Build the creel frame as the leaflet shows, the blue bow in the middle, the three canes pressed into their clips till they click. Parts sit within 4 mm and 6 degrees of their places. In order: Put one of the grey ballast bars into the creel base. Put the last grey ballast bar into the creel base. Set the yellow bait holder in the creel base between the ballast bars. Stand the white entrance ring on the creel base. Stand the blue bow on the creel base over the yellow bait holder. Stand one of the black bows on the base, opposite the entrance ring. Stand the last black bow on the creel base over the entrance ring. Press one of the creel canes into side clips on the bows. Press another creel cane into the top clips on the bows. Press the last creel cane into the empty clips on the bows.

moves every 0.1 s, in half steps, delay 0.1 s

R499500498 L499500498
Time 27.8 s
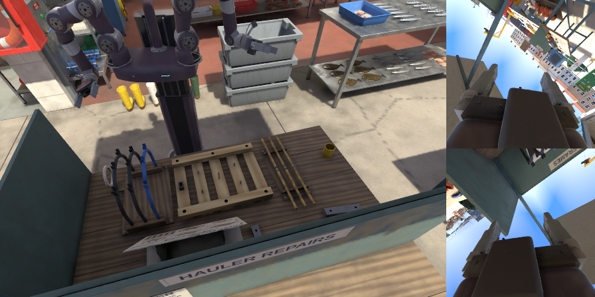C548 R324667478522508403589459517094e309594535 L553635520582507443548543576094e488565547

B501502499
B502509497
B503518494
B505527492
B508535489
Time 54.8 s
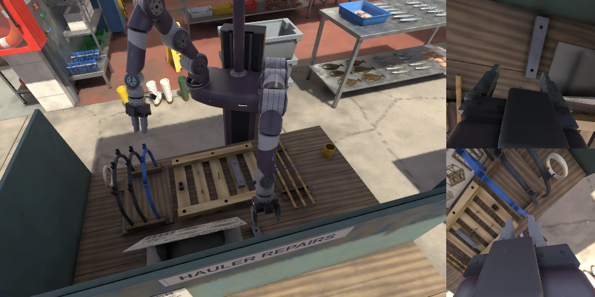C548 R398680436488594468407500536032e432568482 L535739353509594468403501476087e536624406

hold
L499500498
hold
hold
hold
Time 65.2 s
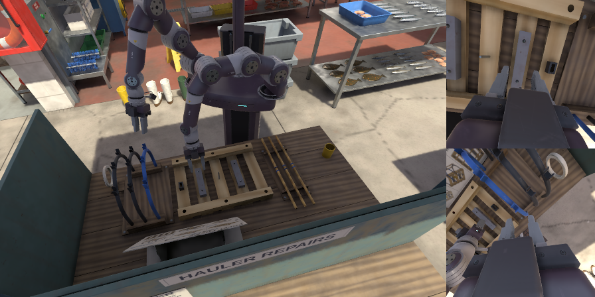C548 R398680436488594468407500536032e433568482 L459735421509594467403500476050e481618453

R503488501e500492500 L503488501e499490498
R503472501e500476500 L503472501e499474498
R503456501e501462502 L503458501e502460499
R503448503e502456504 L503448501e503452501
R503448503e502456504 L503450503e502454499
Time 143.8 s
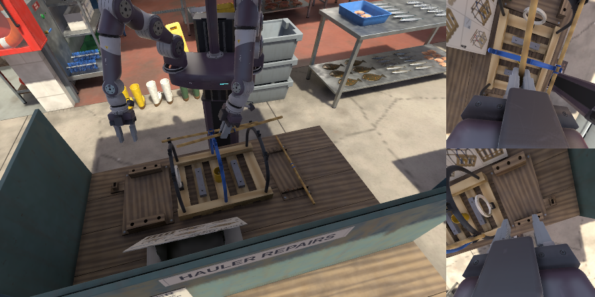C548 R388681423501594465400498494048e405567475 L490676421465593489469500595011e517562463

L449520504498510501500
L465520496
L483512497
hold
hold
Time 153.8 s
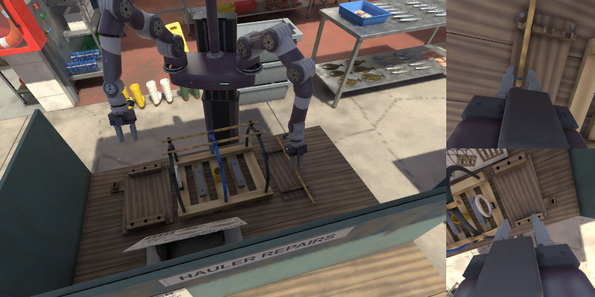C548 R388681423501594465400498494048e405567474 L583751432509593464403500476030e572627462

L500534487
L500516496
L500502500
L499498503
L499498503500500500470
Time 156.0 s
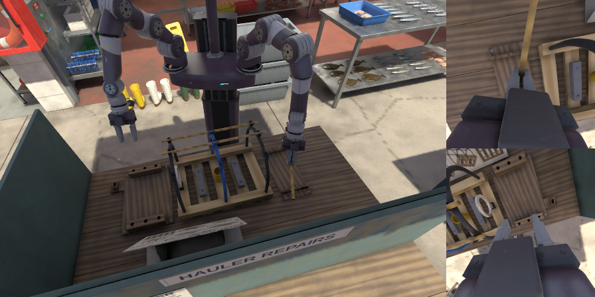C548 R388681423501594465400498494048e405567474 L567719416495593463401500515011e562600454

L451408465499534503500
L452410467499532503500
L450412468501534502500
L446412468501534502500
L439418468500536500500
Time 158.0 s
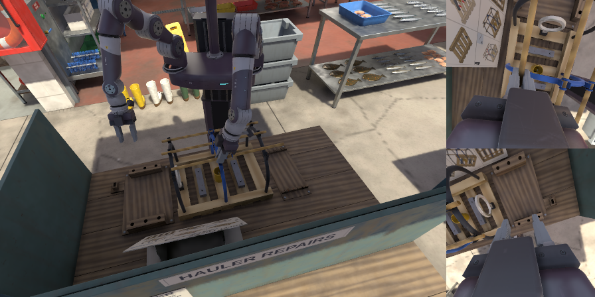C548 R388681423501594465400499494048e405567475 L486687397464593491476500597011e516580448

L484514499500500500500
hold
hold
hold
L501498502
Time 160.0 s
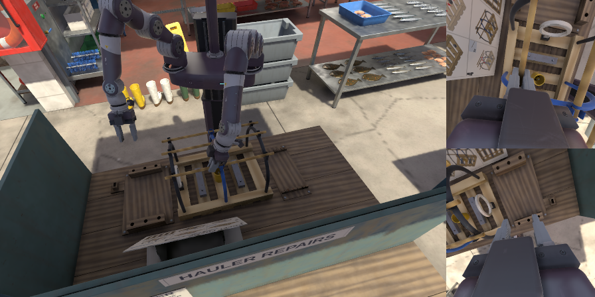C548 R388681423501594465400499494048e405567474 L479698395464593490475501597011e510591442

L502512504
L502502504
L502496504
L502490504
L502488504
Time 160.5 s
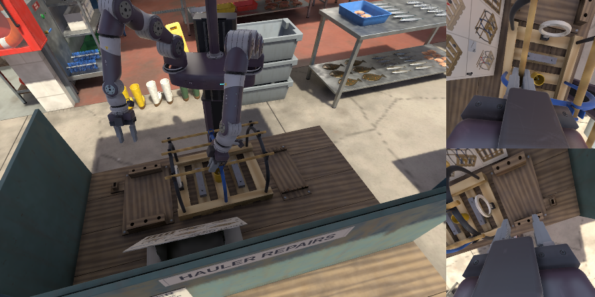C548 R388681423501594465400499494048e405567474 L479698395464593491475500597011e510590443

hold
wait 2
L501498502500500500500
hold
hold
L503504503
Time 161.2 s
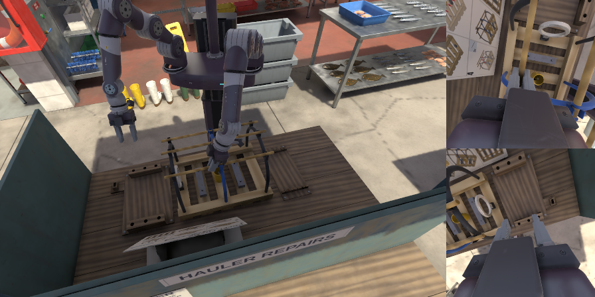C548 R388681423501594465400499494048e405567475 L479697395464593491475500597011e510589443

L503510503500500500519
hold
hold
L501498502
L502496504
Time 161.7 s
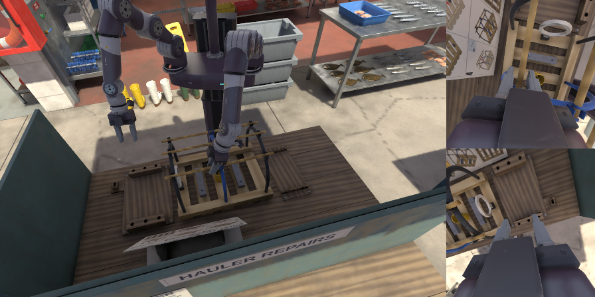C548 R388681423501594465400499494048e405567475 L479699395464593491475500597030e510590443

L509482505
L517464508
L527450521
L540440535500500500520
L548436546
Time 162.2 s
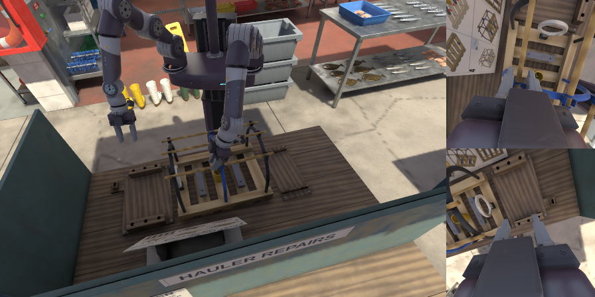C548 R388681423501594465400499494048e405567475 L482692397464593491475500597030e512584445

L550434552
L550434552
L547440549
L535456539
L522472525
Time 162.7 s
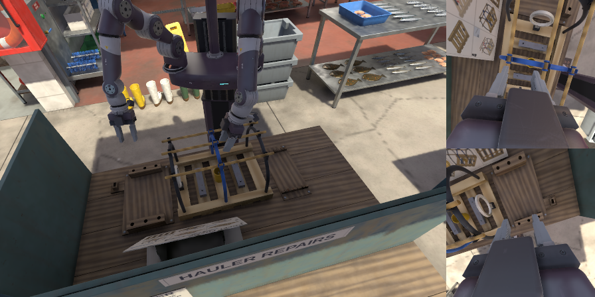C548 R388681423501594465400499494048e405567475 L495675410464593490475501597050e520566458

L513486514
L505494506
hold
hold
hold
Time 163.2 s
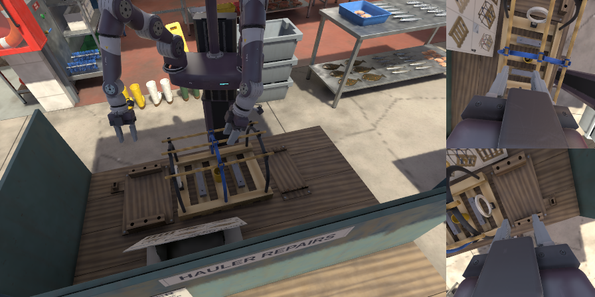C548 R388681423501594465400499494048e405567475 L498671413464593491475500597050e522563462

hold
hold
L503500503
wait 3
L518498511500498500500
L540496521500494500500
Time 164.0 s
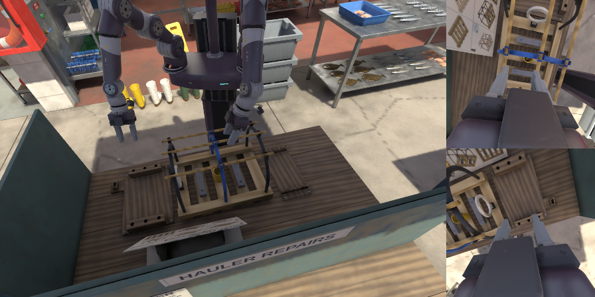C548 R388681423501594465400499494048e405567475 L498671413464593491475500597050e522563461

L566496534500492500500
L584496541500490500500
L594496543500488500500
L595496545500488500500
L596496546500488500500
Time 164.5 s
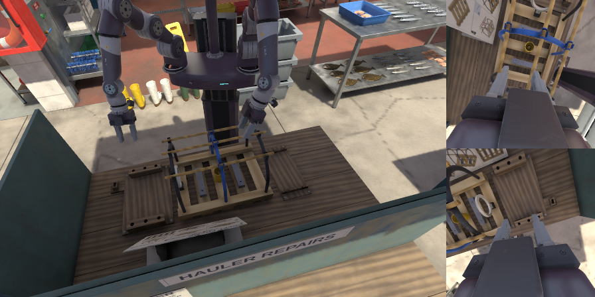C548 R388681423501594465400499494048e405567475 L516670421464593488467500595050e532559467

L596496546501488497500
L596496546501488497500
L594496547501488497500
L593496545501488497500
L585496542502490499500
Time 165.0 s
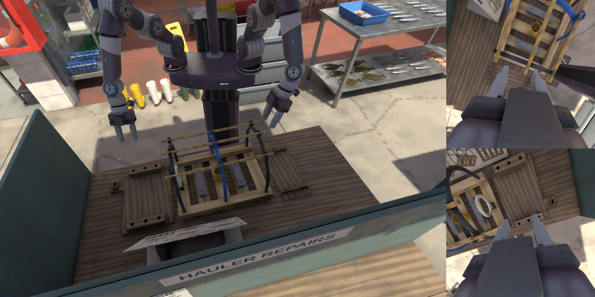C548 R388681423501594465400499494048e405567474 L542669433466592483457500590050e545557475

L566498534502492499500
L543498522
L523498512501498497500
hold
hold
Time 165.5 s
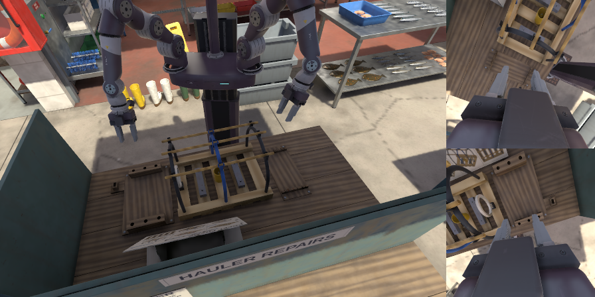C548 R388681423501594465400498494048e405567474 L557669440467593482451500587050e553557480

hold
hold
hold
hold
hold
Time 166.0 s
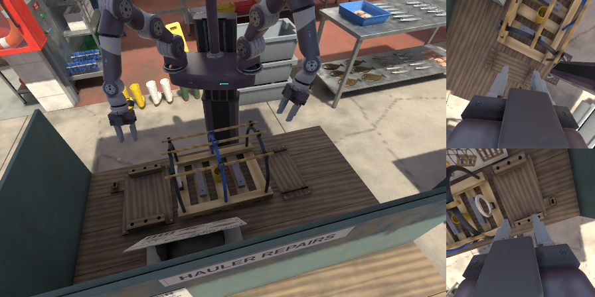C548 R388681423501594465400498494048e405567474 L557669440467593482451500587050e553557480

hold
hold
hold
hold
hold
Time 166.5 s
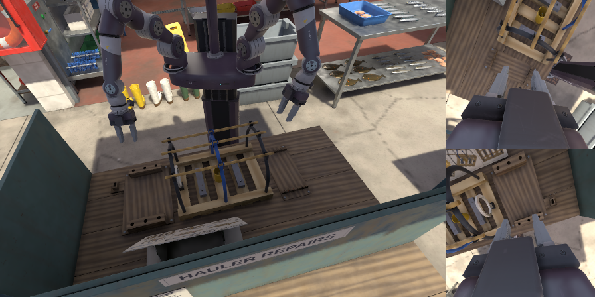C548 R388681423501594465400498494048e405567474 L557669440467593482451500587050e553557480

done
